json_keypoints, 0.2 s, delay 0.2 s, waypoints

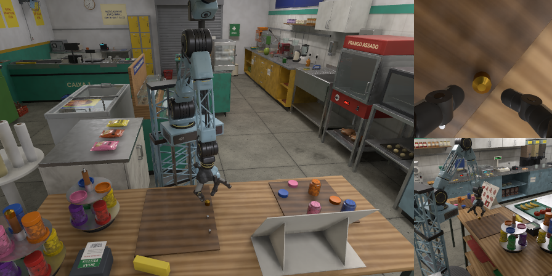R 495 -56 71, 0 0 -100, -18 98 0, 43, tips 0 -34 176, 30 125 157, 0 32 178, -30 125 157. Base. Camera 1375 -521 899, -79 42 -45, 47 88 0
{"arm": {"points": [495.3, -55.7, 191.3, 500.5, -86.5, 71.2, 489.0, -24.9, 71.3], "thumb": [0.0, -34.3, 175.5], "index": [30.3, 124.8, 156.8], "middle": [0.0, 31.7, 177.8], "ring": [-30.3, 124.5, 156.6]}, "base": [0.0, 0.0, 0.000]}

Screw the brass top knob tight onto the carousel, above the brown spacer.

{"arm": {"points": [496.5, -55.5, 154.6, 501.6, -86.8, 34.7, 490.2, -25.1, 34.5], "thumb": [0.0, -34.4, 175.5], "index": [30.3, 125.0, 157.2], "middle": [0.0, 31.1, 177.7], "ring": [-30.3, 124.1, 157.0]}, "base": [0.1, 0.0, 0.001]}
